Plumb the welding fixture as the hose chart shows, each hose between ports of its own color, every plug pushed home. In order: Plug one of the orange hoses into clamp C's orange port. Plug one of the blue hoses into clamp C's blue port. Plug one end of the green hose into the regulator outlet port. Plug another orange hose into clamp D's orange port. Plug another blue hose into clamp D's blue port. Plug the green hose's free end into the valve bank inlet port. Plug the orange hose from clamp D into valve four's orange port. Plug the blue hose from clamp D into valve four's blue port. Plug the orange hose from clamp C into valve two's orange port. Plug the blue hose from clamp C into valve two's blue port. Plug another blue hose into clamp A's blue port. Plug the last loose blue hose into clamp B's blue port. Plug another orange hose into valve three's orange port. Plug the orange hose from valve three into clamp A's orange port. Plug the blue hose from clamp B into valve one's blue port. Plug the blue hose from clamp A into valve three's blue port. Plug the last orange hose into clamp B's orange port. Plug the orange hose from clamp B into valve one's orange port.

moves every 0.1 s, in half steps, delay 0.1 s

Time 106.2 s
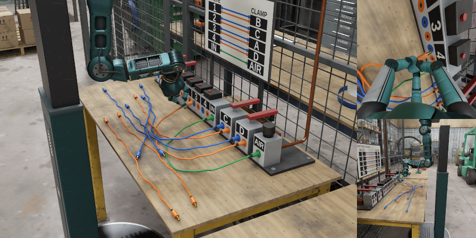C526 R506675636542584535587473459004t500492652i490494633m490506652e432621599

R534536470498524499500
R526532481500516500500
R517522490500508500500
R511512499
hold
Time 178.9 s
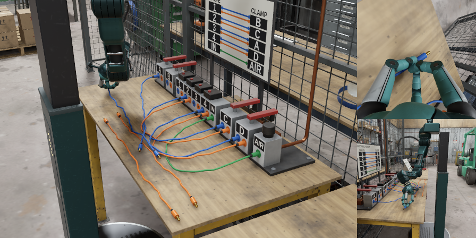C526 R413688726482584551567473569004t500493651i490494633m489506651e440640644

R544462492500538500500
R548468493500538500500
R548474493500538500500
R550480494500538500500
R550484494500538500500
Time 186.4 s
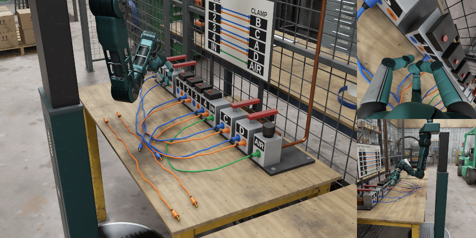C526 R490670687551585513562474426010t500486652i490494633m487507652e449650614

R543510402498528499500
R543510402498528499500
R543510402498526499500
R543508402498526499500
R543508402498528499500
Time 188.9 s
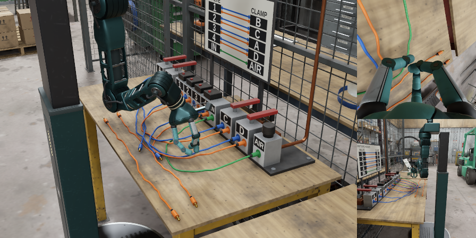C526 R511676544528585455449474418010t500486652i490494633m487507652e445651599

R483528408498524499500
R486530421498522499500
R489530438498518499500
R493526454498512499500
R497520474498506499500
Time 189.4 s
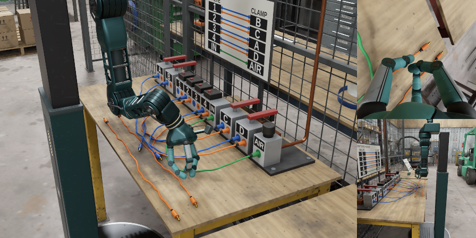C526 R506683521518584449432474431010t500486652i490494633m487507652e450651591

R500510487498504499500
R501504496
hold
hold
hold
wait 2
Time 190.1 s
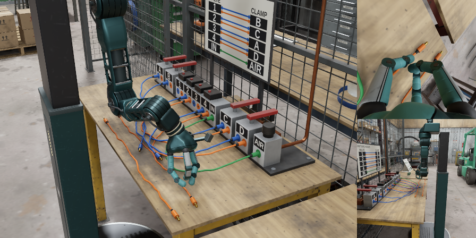C526 R506686517517584448430473434010t500486652i490494633m487507652e450651590

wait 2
R503504490500498500500
R506510481
R509516476499496502500
R509522476
R508528479500498500500
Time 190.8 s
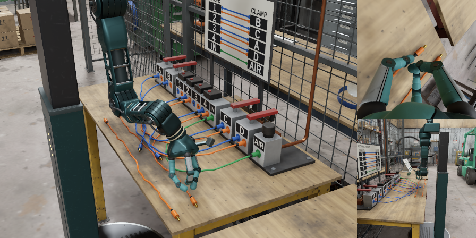C526 R507689513517584448432472433010t500486652i490494633m487507652e452650587

R505532489502498501500
R502524494
R501514498
hold
Rt500497502m500500501
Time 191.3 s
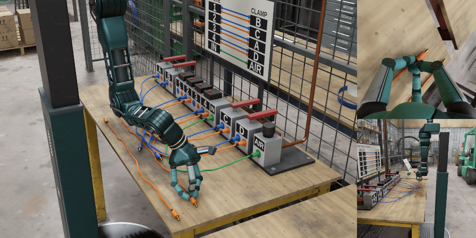C526 R509694511518584449432473432009t500488651i490494633m488507652e453649585

Rm500500502
Rt500495503
Rt500494503m499500502
Rm498501502
Rt500518492m516491490
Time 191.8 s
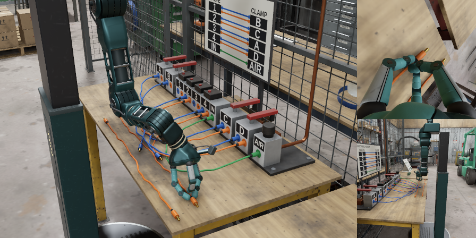C526 R509694511518584449432473432008t500487652i490494633m489506653e453649585

Rt500522489m517490488
Rt500519490m515491489
Rt500516491m514491490
hold
Rt500515492
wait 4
R499488510500498500500
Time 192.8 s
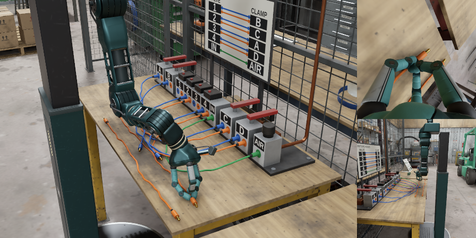C526 R509694511518584449432473432004t500491652i490494633m490506652e453649585

R500468521500494500500
R503450540500486500500
R505442560500480500500
R506444579500476500500
R509452592500472500500
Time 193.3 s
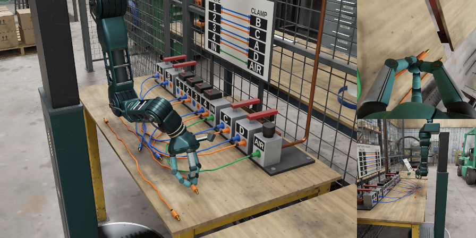C526 R509685519523584451439473426004t500491652i490494633m490506652e451650588

R508466600500468500500
R510478603500468500500
R509488605500466500500
R509494605500466500500
R509494607500466500500
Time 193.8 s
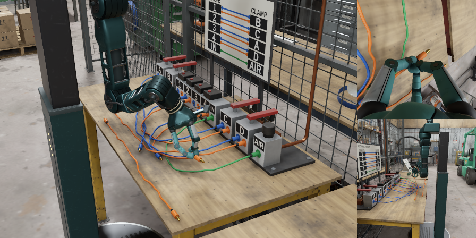C526 R512676546536583458462472412004t500491652i490494633m490506652e445651599

R509494607502466499500
R509496605502464499500
R509498605502464499500
R510498603502464501500
R508496602502462501500
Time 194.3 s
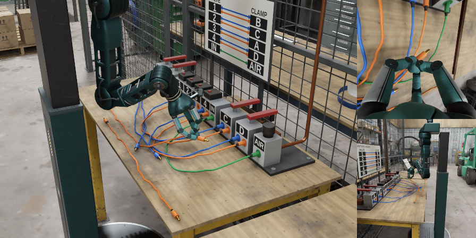C526 R515675575548583472492472404004t500491652i490494633m490506652e435651606

R504498601502462499500
R503500599502462499500
R499502596502462501500
R495502596502462501500
R491500595502462501500
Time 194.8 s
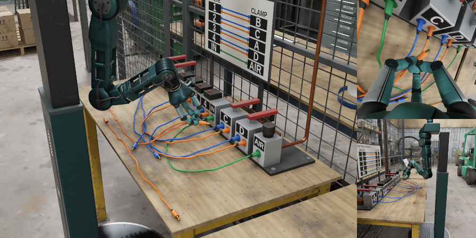C526 R516675603554583490526472407004t500491652i490494633m490506652e431651603

R487498594502462501500
R482496591502462501500
R474496588502462501500
R472500583502462501500
R471508579502462501500
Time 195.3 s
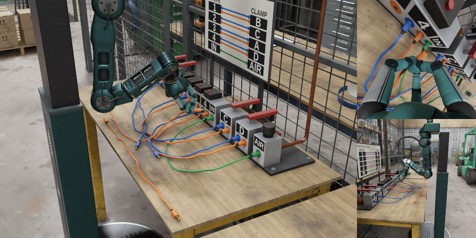C526 R511674628554584509556473422004t500491652i490494633m490506652e432651599

R474520569500466500500
R479530556499470502500
R488534542499476502500
R495532532500482500500
R500522521500490500500
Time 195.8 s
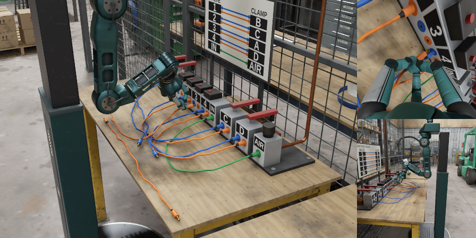C526 R505680646549584524576472442004t500491652i490494633m490506652e434651597

R504512509502496501500
R503504503
hold
hold
hold
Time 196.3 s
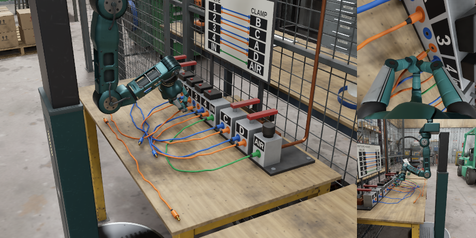C526 R505683649547584527579473445005t500491652i490494633m490506652e435651597

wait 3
R506500502498504501500
R512500503497506503500
R513500506
R511500505499502502500
R511500505
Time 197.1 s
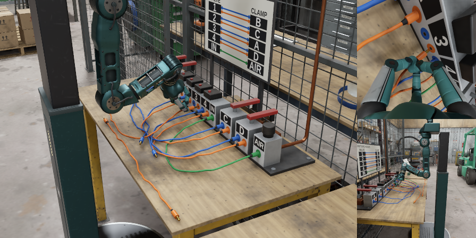C526 R507683649547585524578473443005t500491652i490494633m490506652e438651598

R511500505
R509500505
hold
R506500502
R506500502
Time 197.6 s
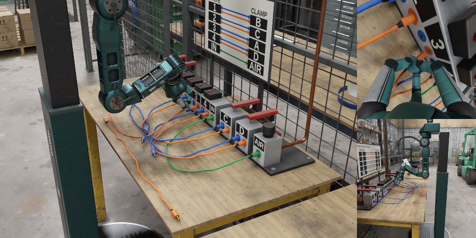C526 R509683650546585524578474443005t500491652i490494633m490506652e440651599

hold
hold
R511498505
R518498509
R523496513
R527496514
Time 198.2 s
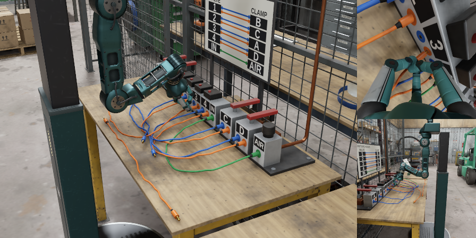C526 R510683651546585524578474443005t500491652i490494633m490506652e442651600

R533494516
R537494517
R531494515
hold
R516496509
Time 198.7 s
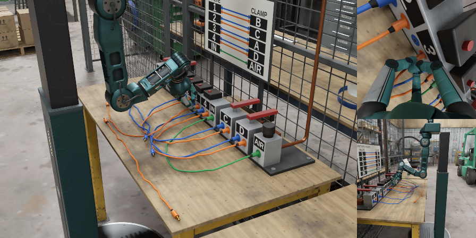C526 R513683652545586523578474444004t500493651i490494633m490506652e446651602

R507498504
R498500499
R493502496
R493502496
hold
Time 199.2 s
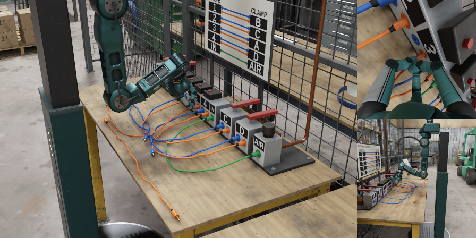C526 R513683652547585524578473443002t500494651i490494633m491505651e444651601

R494500498
hold
Rt500495500m496502500
Rt500484501m493504500
Rt500484500m490506499
Rt500492502m494503501
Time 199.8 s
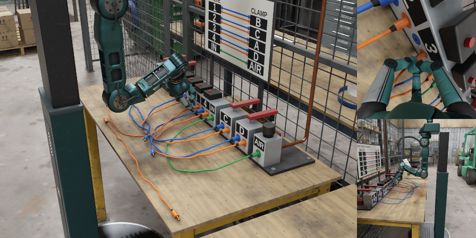C526 R512683652547585524578473443007t500489651i490494633m489506651e443651601

Rt500503501m500500501
Rt500506501m504498502
Rt500505500
hold
R500500500
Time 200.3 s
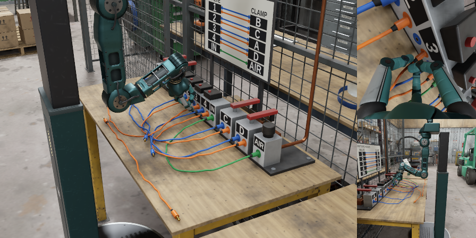C526 R512683652547585524578473443012t500485652i490494633m486508652e443652600

hold
hold
R487486502501498498500
R469470506501496498500
R446462515502490499500
R428464527502482499500
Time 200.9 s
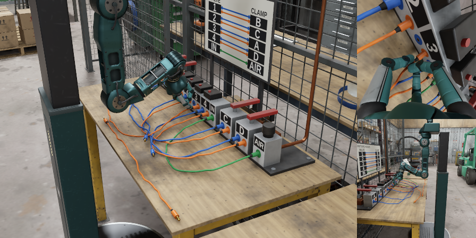C526 R509680652547585525578473444010t500486652i490494633m487507652e441651600

R416474538502474499500
R409490542500468500500
R409500540500464500500
R413504535501462502500
R416506532501460502500
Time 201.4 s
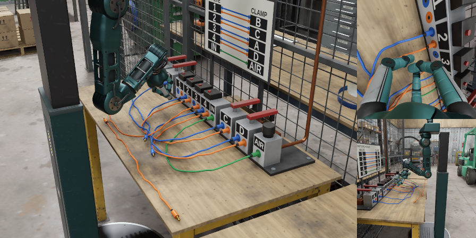C526 R486674662541584536589472465010t500486652i490494633m487507652e436651594

R417508528499460502500
R416508525499462502500
R415508521499462502500
R414508517499462502500
R413508514500460500500
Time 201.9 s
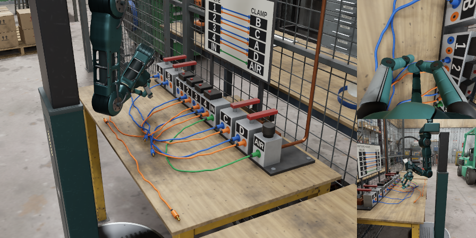C526 R463676670525584548596473498010t500486652i490494633m487507652e437650589

R411508514502460501500
R411508514501462502500
R411508514499462502500
R413510514499462502500
R419518512499466502500
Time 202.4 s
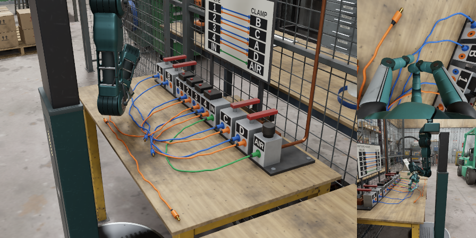C526 R438678673507584553591472532010t500486652i490494633m487507652e441651588

R430524511502470501500
R445528509502474501500
R460530507499480502500
R477522506499490502500
R490512505499496502500
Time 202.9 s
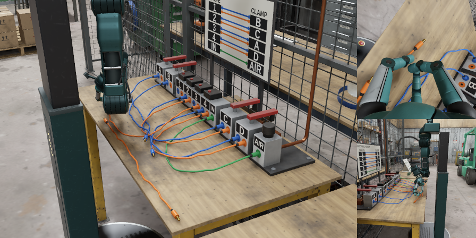C526 R420685676493584554579472554010t500486652i490494633m487507652e444651592

R497506503500498500500
hold
hold
hold
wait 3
R499506512500498500500
